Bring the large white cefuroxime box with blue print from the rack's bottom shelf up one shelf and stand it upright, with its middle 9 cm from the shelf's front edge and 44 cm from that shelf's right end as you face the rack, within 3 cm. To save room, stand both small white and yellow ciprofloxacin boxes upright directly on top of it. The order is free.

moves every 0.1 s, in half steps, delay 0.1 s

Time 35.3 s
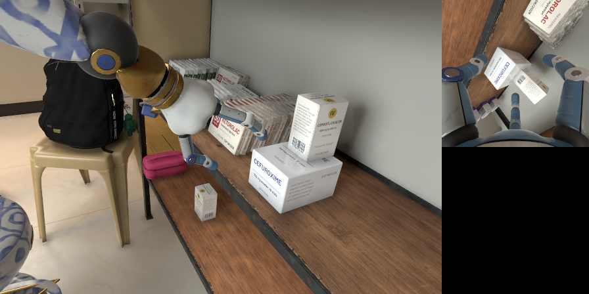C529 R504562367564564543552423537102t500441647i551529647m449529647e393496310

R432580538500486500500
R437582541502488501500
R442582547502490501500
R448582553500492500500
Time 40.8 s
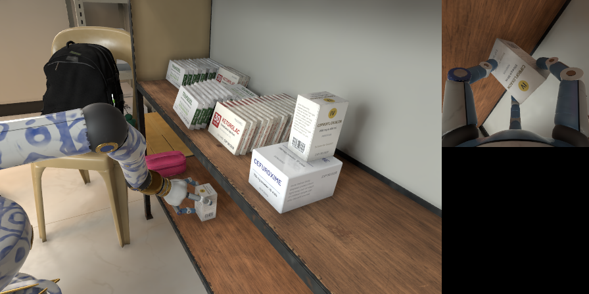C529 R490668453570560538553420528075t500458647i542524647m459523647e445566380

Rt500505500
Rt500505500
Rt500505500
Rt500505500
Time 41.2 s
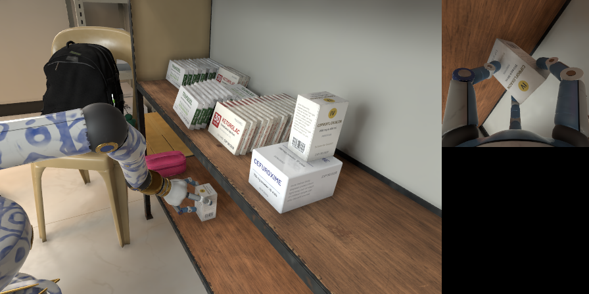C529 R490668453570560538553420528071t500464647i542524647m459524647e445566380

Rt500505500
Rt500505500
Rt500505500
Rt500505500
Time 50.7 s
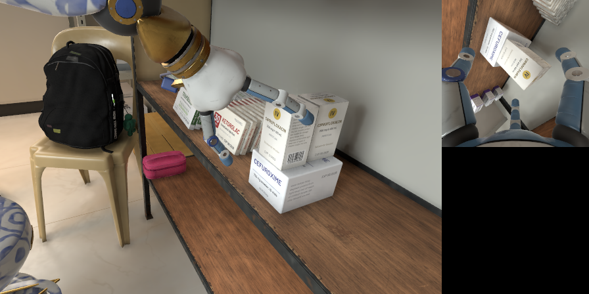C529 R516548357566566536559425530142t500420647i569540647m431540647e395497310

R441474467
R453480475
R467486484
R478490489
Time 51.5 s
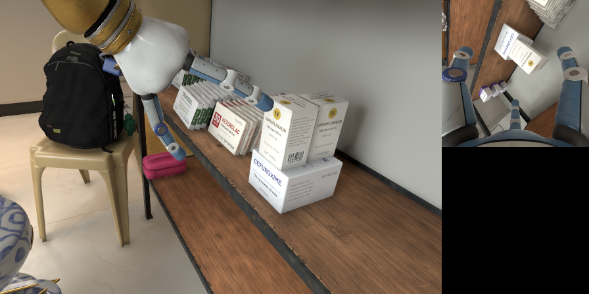C529 R499540348566566536559425530142t500417646i571541647m429541647e378495307

hold
hold
hold
hold
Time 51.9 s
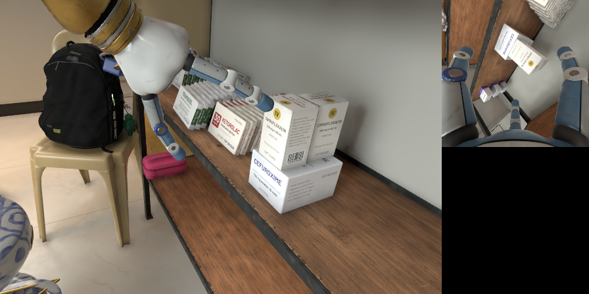C529 R499540348566566536559425530142t500417646i571541647m429541647e378495307

hold
hold
hold
hold
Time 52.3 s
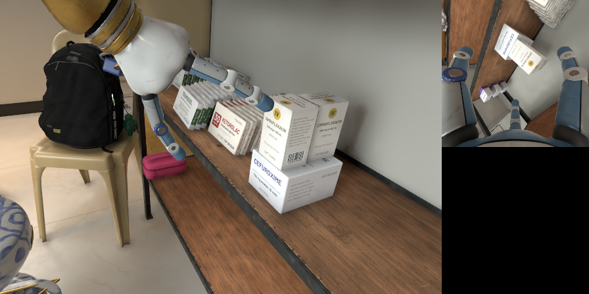C529 R499540348566566536559425530142t500417646i571541647m429541647e378495307

done
